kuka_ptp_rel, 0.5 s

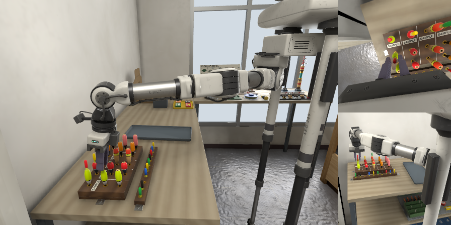R joints -50 95 100 41 78 78 13, 884 347 114, 17 0 -99, -5 -100 -1, 21. Torso joints 618. Base. Camera 657 866 457, 2 -95 -32, -100 -2 -2

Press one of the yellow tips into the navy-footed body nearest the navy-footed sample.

PTP_REL {A1 -2.24, A2 2.87, A3 -0.91, A4 4.62, A5 -0.74, A6 1.76, A7 -2.44}
